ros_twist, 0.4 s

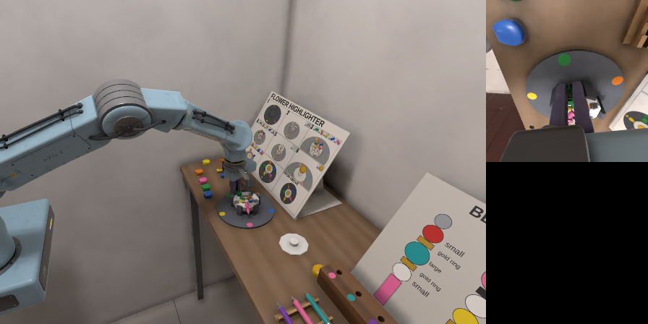R 714 19 45, 1 1 -100, 95 30 1, 8. Base. Camera 403 -667 596, 38 77 -51, 90 -43 3

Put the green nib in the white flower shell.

twist: {linear: {x: 0.000, y: 0.000, z: -0.014}, angular: {x: 0.00, y: 0.00, z: 0.00}}
gripper: {position: 0.016}
cmd_vel: {linear: {x: 0.000, y: 0.000}, angular: {z: 0.000}}
